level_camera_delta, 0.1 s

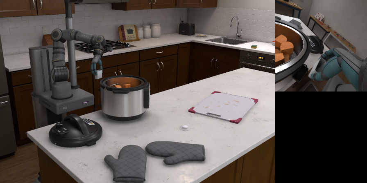R -247 510 1844, 20 97 -13, -52 -1 -86, 45, tips 13 8 105, 18 65 105, 3 66 105. Base. Camera 753, 0 33 95, 100 0 0

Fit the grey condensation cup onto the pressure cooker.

R516533490500500500485t501515499i499490498m500495499 B500500500
